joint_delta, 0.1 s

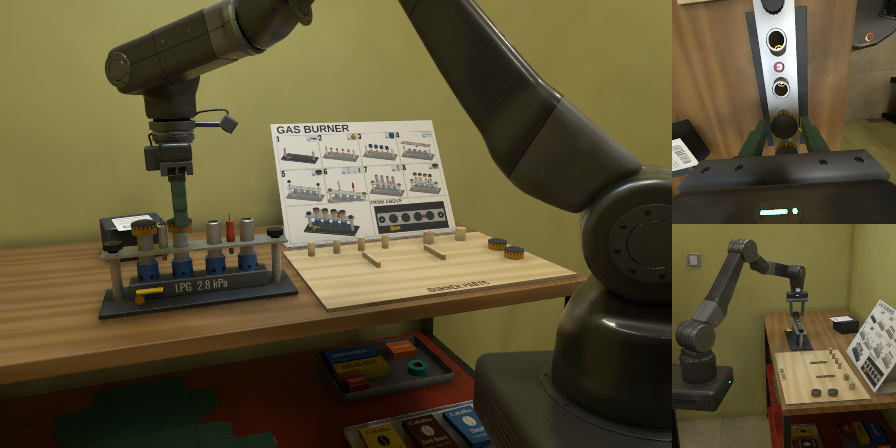R joints -63 51 53 0 75 138, 411 541 141, 0 0 -100, -97 -25 0, 49. Torso joints 435. Base. Camera -409 337 325, 97 -6 -24, -6 -100 -1

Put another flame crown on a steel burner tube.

R518471528504499469500 B500500500
